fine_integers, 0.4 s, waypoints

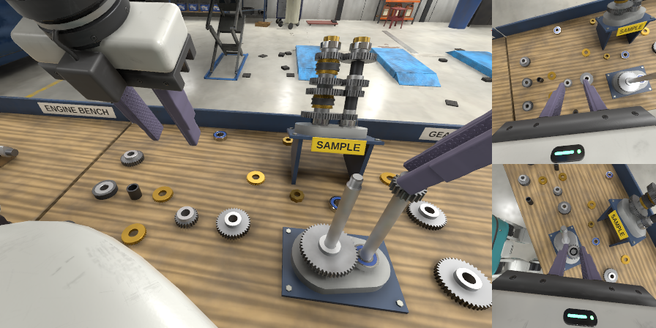R 446 34 249, -2 45 -89, 100 4 0, 29. L 285 314 275, 40 21 -89, 46 -89 0, 47. Base. Head 40 40. Camera 135 55 454, 58 49 -64, 65 -76 0
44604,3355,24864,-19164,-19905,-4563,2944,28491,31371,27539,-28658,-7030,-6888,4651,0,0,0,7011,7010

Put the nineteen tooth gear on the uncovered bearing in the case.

44591,3364,13754,-19169,-19901,-4560,122,28488,31379,27535,-28644,-7033,-6897,4651,0,1,-3,7007,7011
